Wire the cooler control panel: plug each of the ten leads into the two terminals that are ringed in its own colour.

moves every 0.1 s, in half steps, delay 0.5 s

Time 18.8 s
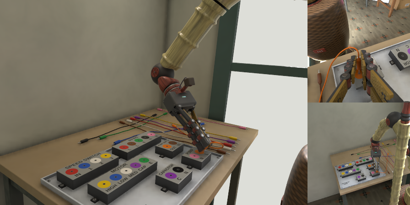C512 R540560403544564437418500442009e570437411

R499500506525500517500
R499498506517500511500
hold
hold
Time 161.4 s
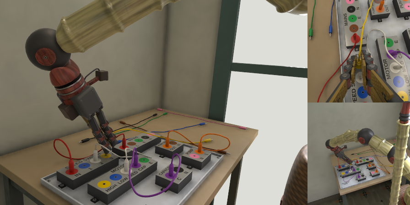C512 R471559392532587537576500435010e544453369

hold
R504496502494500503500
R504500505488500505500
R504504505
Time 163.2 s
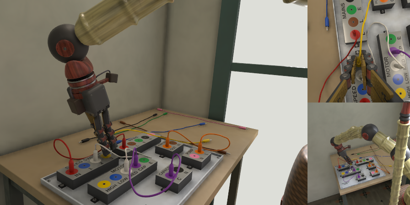C512 R471561392524593527576499435009e547447373

hold
hold
R503494499500500500512
hold
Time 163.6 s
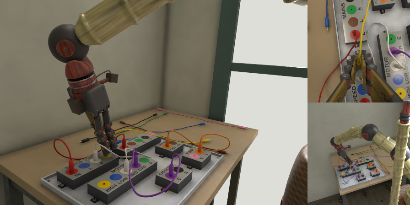C512 R471561392524593527576499435009e547447373

hold
hold
R502496501
hold
R499496497
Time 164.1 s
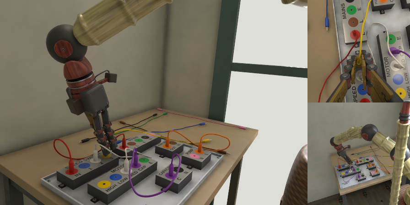C512 R471561392525593527576498435009e547448373

R496494491
R495494488
hold
hold
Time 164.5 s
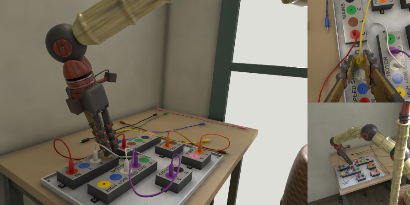C512 R470561392525593527576498435022e547448373

hold
hold
R508458506499500502500
R515418515498504504500
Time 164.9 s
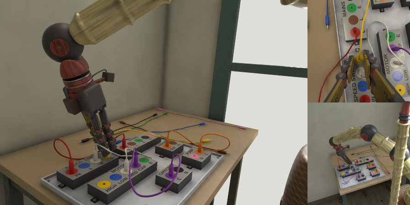C512 R469561391525593527576498435022e546449372

R527394518487524516500
R538398522475546526500
R551416531476562528500
R562446537484574526500
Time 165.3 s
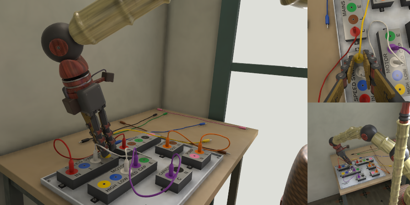C512 R469561391525593527576498435022e546449372

R571470537493580519500
R575480539495582513500
R578488541498582508500
R581492544502580505500
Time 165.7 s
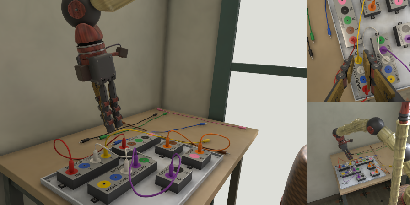C512 R474542394518597514563500423022e559433378

R579496543503580504500
R579496543503582504500
R578496545503582504500
R578496545505582503500
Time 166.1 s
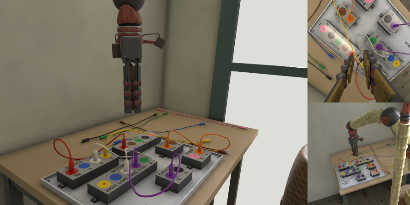C512 R489534402505600499510499400022e578419384

R576498544506582501500
R574496545504580500500
R573496547504580500500
R574498548505582498500
